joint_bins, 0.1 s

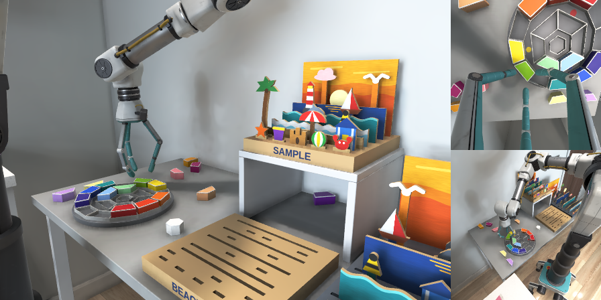R joints 86 14 -119 106 75 -65 -22, 480 45 68, 4 -3 -100, -48 88 -5, 50, tips 0 -32 199, 27 16 200, -27 15 199. Torso joints 497. Base. Camera -278 -513 346, 91 35 -24, 35 -94 -2

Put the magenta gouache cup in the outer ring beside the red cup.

128 126 128 113 132 129 98 73 128 128 128 128 128 128 128 128 128 128 128 128 128
